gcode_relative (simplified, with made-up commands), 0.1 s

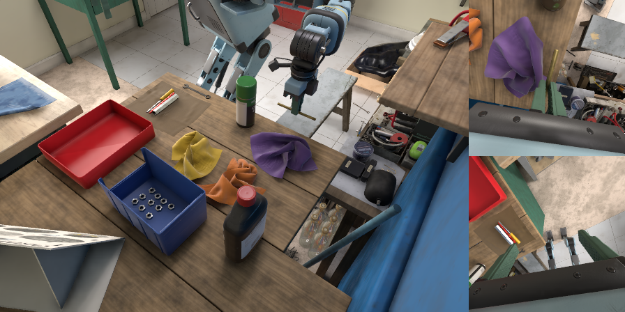R 497 40 293, 0 0 -100, 0 -100 0, 110. L 189 684 127, 0 1 -100, -96 -29 -1, 7. Base. Camera 775 1162 750, -39 -53 -75, -80 60 -1

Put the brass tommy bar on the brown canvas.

T2 G91 G1 X10.2 Y-4.5 Z15.4 A-0.1 B0.2 C1.7 S4.5
